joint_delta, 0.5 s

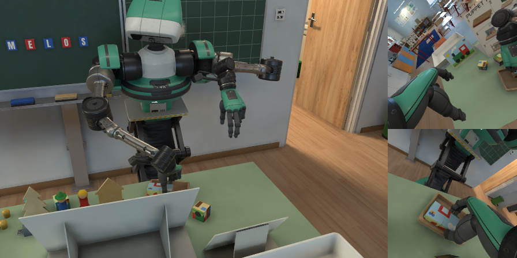R joints 81 15 -83 54 108 -101 -120, 497 -62 48, -1 2 -100, -93 36 2, 42, tips 15 19 124, 24 75 126, 6 76 125, -10 43 56, -22 42 51. L joints 91 63 -69 129 63 -87 63, 470 174 249, 0 0 -100, -100 0 0, 91, tips 15 7 124, 24 -97 126, 6 -101 125, -10 -40 66, -21 -39 61. Torso joints 221. Camera 1440 -246 772, -85 26 -45, 28 96 1

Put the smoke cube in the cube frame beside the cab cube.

R499499500498499501498512t500492500i500507500m500507500r500499503l501498502 L500500500500500500500475t500487500i500511500m501511500r500499500l500500499
